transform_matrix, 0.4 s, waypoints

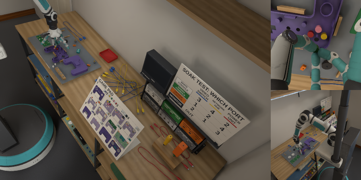R 558 135 869, 1 -6 -100, 74 67 -4, 9, tips 0 -12 133, 107 -34 135, 7 9 133, -8 11 132, -102 -33 137. Base. Camera 40 -1109 1983, 51 37 -78, 73 -66 17
matrix: -0.669 0.744 0.009 0.558 0.742 0.668 -0.065 0.135 -0.054 -0.037 -0.998 0.869; gripper: 0.009; thumb: 0.000 -0.012 0.133; index: 0.107 -0.034 0.135; middle: 0.007 0.009 0.133; ring: -0.008 0.011 0.132; little: -0.102 -0.033 0.137
base: 0.000 0.000 0.000

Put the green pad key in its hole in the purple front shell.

matrix: -0.717 0.697 0.019 0.561 0.695 0.717 -0.061 0.136 -0.056 -0.030 -0.998 0.861; gripper: 0.005; thumb: 0.000 -0.009 0.132; index: 0.108 -0.035 0.134; middle: 0.006 0.008 0.132; ring: -0.007 0.009 0.131; little: -0.102 -0.033 0.138
